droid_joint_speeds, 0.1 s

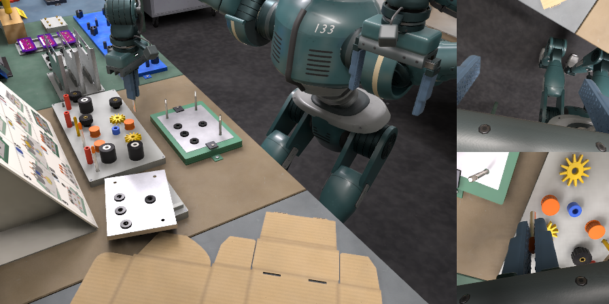R joints 126 51 -120 104 -70 84 -65, 446 -260 109, 0 -1 -100, 94 35 0, 6. L joints 156 66 -115 111 -52 115 -133, 308 319 284, 0 0 -100, 0 -100 0, 110. Torso joints 253. Base. Camera 970 606 657, -57 -57 -60, -71 70 0

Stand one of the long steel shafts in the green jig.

[0.00, -0.23, 0.16, 0.52, 0.06, -0.16, 0.72, 1.00, 0.00, 0.01, 0.00, 0.00, 0.00, 0.00, 0.00, 0.00, 0.000, 0.000, 0.000, 0.00]
